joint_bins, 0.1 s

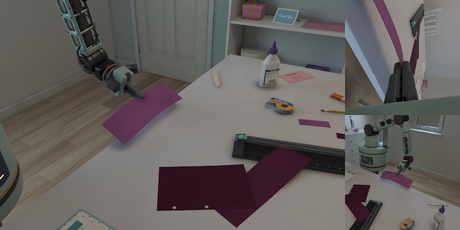R joints -73 61 1 107 92 -66 77, 373 423 77, 88 -21 -42, 41 -10 91, 1. Torso joints 158. Camera 728 -284 511, -30 79 -53, 94 34 -3

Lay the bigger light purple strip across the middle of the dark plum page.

128 128 128 128 128 128 128 1 128
